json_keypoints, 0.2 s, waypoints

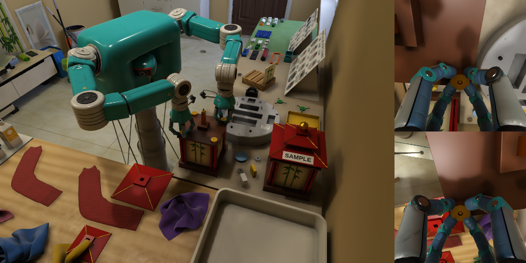R 427 -153 190, 1 0 -100, 81 -59 1, 18, tips 0 -17 120, 17 0 120, 0 14 120, -14 0 120. L 509 14 192, 0 1 -100, -93 37 0, 17, tips 0 15 123, 16 0 122, 0 -15 122, -15 0 122. Base. Camera 967 -697 872, -49 57 -66, 78 63 -2
{"right": {"points": [426.3, -152.7, 310.5, 411.5, -141.9, 190.3, 442.3, -164.5, 190.6], "thumb": [0.0, -17.4, 120.1], "index": [17.2, 0.0, 120.4], "middle": [0.0, 14.1, 119.5], "ring": [-14.2, 0.0, 119.7]}, "left": {"points": [508.5, 13.6, 311.9, 491.2, 21.2, 191.9, 525.9, 7.4, 191.8], "thumb": [0.0, 15.2, 123.0], "index": [16.0, 0.0, 122.5], "middle": [0.0, -15.5, 122.2], "ring": [-14.8, 0.0, 122.3]}, "base": [0.0, 0.0, 0.000]}

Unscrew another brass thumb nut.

{"right": {"points": [424.4, -152.9, 311.0, 413.6, -151.6, 191.0, 436.6, -154.5, 191.1], "thumb": [0.0, -3.6, 113.0], "index": [-7.0, 0.0, 105.9], "middle": [0.0, -6.8, 106.3], "ring": [8.3, 0.0, 105.4]}, "left": {"points": [507.7, 12.8, 313.3, 497.0, 11.5, 193.2, 519.5, 14.4, 193.4], "thumb": [0.0, -7.6, 108.6], "index": [-13.8, 0.0, 101.3], "middle": [0.0, 12.4, 102.7], "ring": [13.0, 0.0, 102.0]}, "base": [0.0, 0.0, 0.001]}
